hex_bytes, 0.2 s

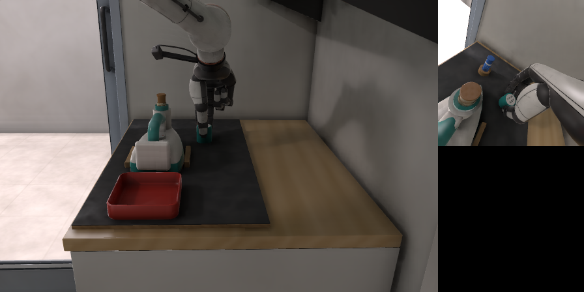R -35 308 933, 0 100 1, 3 -1 100, 32, tips 21 39 176, 34 92 178, 9 92 178, -14 61 80, -31 60 72. Base. Camera 1157, 0 36 93, 100 -1 0

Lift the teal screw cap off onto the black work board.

7F97F8811800800800C207E56CC84E8178978267FC88E82E800800800800800800800800800
